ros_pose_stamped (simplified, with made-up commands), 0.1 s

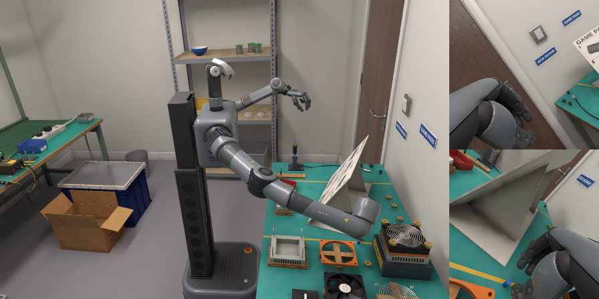R 614 -424 75, 3 8 -100, 35 93 9, 22, tips 17 27 123, 25 66 125, 6 66 124, -13 40 67. L 499 420 269, 37 -22 -90, -86 28 -43, 13, tips 17 -32 124, 25 -62 125, 6 -62 125, -13 -40 67. Base. Camera 279 -1417 910, -13 89 -44, 99 11 -8
right_pose: {position: {x: 0.6144, y: -0.4240, z: 0.0748}, orientation: {x: 0.180, y: 0.983, z: 0.042, w: 0.007}}
right_gripper: {position: 0.0223}
right_thumb: {thumb_x: 0.0169, thumb_y: 0.0271, thumb_z: 0.1231}
right_index: {index_x: 0.0252, index_y: 0.0658, index_z: 0.1245}
right_middle: {middle_x: 0.0056, middle_y: 0.0661, middle_z: 0.1243}
right_ring: {ring_x: -0.0131, ring_y: 0.0403, ring_z: 0.0668}
left_pose: {position: {x: 0.4991, y: 0.4202, z: 0.2694}, orientation: {x: -0.565, y: 0.794, z: -0.203, w: 0.090}}
left_gripper: {position: 0.0128}
left_thumb: {thumb_x: 0.0170, thumb_y: -0.0323, thumb_z: 0.1240}
left_index: {index_x: 0.0248, index_y: -0.0617, index_z: 0.1251}
left_middle: {middle_x: 0.0056, middle_y: -0.0615, middle_z: 0.1249}
left_ring: {ring_x: -0.0131, ring_y: -0.0399, ring_z: 0.0669}
base: {forward: 0.0000, left: 0.0000, turn_left: 0.000}

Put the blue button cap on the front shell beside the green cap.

right_pose: {position: {x: 0.6152, y: -0.4221, z: 0.0516}, orientation: {x: 0.167, y: 0.985, z: 0.042, w: 0.007}}
right_gripper: {position: 0.0221}
right_thumb: {thumb_x: 0.0170, thumb_y: 0.0271, thumb_z: 0.1230}
right_index: {index_x: 0.0252, index_y: 0.0665, index_z: 0.1245}
right_middle: {middle_x: 0.0056, middle_y: 0.0653, middle_z: 0.1240}
right_ring: {ring_x: -0.0131, ring_y: 0.0403, ring_z: 0.0674}
left_pose: {position: {x: 0.4991, y: 0.4201, z: 0.2692}, orientation: {x: -0.565, y: 0.794, z: -0.203, w: 0.090}}
left_gripper: {position: 0.0126}
left_thumb: {thumb_x: 0.0171, thumb_y: -0.0323, thumb_z: 0.1240}
left_index: {index_x: 0.0244, index_y: -0.0615, index_z: 0.1243}
left_middle: {middle_x: 0.0056, middle_y: -0.0611, middle_z: 0.1244}
left_ring: {ring_x: -0.0131, ring_y: -0.0399, ring_z: 0.0670}
base: {forward: 0.0000, left: 0.0000, turn_left: 0.001}
